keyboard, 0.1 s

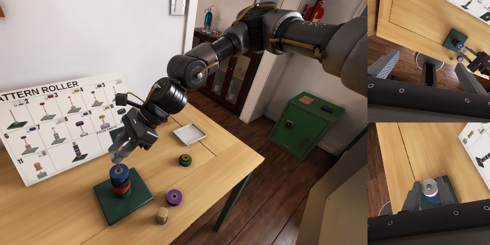R -141 379 320, -61 71 -35, -50 0 87, 30. L -324 69 182, 0 100 0, 64 0 77, 110. Camera 582, 7 62 78, 99 -11 0

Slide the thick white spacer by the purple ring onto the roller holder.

R> d1 f4 k1 j1 x30
